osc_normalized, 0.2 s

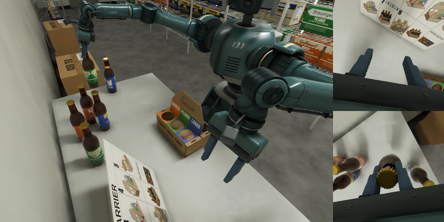R 638 -445 1105, 29 -9 -95, -32 -95 0, 29. L 506 391 1121, 31 2 -95, 11 -99 2, 61. Base. Camera 740 544 1507, -39 -65 -65, -86 51 1

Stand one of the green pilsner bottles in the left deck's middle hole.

[0.000, 0.000, 0.000, 0.000, 0.000, 0.000, 0.64, 0.000, 0.000, 0.000, 0.000, 0.000, 0.000, -0.11, 0.000, 0.000, 0.000]
